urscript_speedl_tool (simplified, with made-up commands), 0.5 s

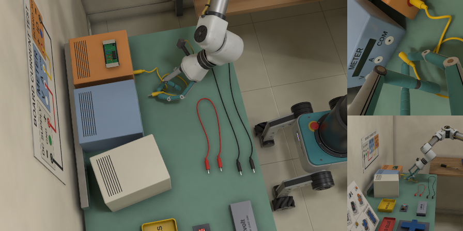R -77 1302 600, -68 72 -14, 70 69 16, 37, tips 0 53 155, 10 5 201, -9 6 201. Camera 1351, -2 93 37, 100 2 0

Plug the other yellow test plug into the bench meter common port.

speedl(in_tool([0.001, -0.004, 0.006, 0.02, 0.01, 0.01]), a=5)
rq_move(223)
set_thumb([0.000, 0.000, 0.000])
set_index([0.000, 0.000, 0.000])
set_middle([0.000, 0.000, 0.000])
